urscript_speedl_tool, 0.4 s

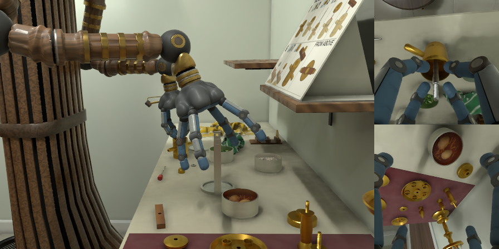R 77 232 834, 38 91 -18, 82 -42 -39, 195, tips 0 -110 179, 109 0 179, 0 109 179, -109 0 179. L -38 318 1445, 17 99 -1, -60 11 79, 44, tips 0 32 179, 31 0 179, 0 -31 179, -32 0 179. Camera 1209, 0 19 98, 100 2 0

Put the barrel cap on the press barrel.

speedl(in_tool([0.000, 0.000, 0.000, 0.00, 0.00, 0.00]), a=5) # right
rq_move(0) # right
set_thumb([0.000, 0.000, 0.000]) # right
set_index([0.000, 0.000, 0.000]) # right
set_middle([0.000, 0.000, 0.000]) # right
set_ring([0.000, 0.000, 0.000]) # right
speedl(in_tool([-0.008, -0.007, -0.056, 0.00, 0.00, 0.00]), a=5) # left
rq_move(198) # left
set_thumb([0.000, 0.000, 0.000]) # left
set_index([0.000, 0.000, 0.000]) # left
set_middle([0.000, 0.000, 0.000]) # left
set_ring([0.000, 0.000, 0.000]) # left
